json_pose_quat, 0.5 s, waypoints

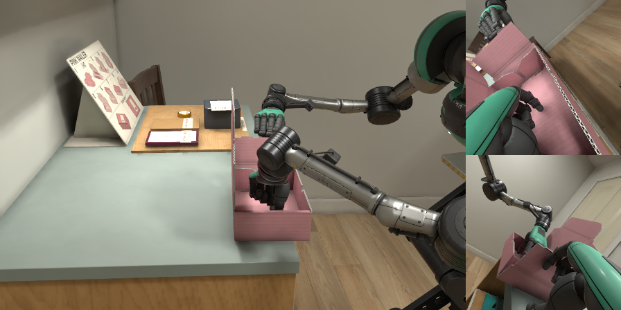R 471 -196 929, 12 63 -77, 13 76 64, 37, tips 15 11 125, 15 82 125, 6 44 75, -10 40 66, -22 39 60. L 493 34 866, 2 -1 -100, 1 100 -1, 51, tips 15 -1 124, 15 -90 125, 6 -44 73, -9 -41 64, -21 -39 58. Base. Camera 609 906 1347, -3 -93 -36, -100 3 1
{"right": {"position": [0.471, -0.196, 0.929], "rotation": [0.036, 0.081, 0.937, 0.338], "gripper": 0.037, "thumb": [0.015, 0.011, 0.125], "index": [0.015, 0.082, 0.125], "middle": [0.006, 0.044, 0.075], "ring": [-0.010, 0.040, 0.066], "little": [-0.022, 0.039, 0.060]}, "left": {"position": [0.493, 0.034, 0.866], "rotation": [0.008, 0.003, 1.000, -0.005], "gripper": 0.051, "thumb": [0.015, -0.001, 0.124], "index": [0.015, -0.090, 0.125], "middle": [0.006, -0.044, 0.073], "ring": [-0.009, -0.041, 0.064], "little": [-0.021, -0.039, 0.058]}, "base": [0.000, 0.000, 0.000]}

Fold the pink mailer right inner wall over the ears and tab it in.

{"right": {"position": [0.489, -0.137, 0.939], "rotation": [-0.004, 0.008, 0.982, 0.188], "gripper": 0.038, "thumb": [0.015, 0.010, 0.124], "index": [0.015, 0.083, 0.126], "middle": [0.006, 0.043, 0.075], "little": [-0.021, 0.039, 0.060]}, "left": {"position": [0.492, 0.036, 0.850], "rotation": [0.003, 0.003, 1.000, -0.004], "gripper": 0.048, "thumb": [0.015, -0.004, 0.124], "index": [0.016, -0.089, 0.126], "little": [-0.021, -0.039, 0.059]}}
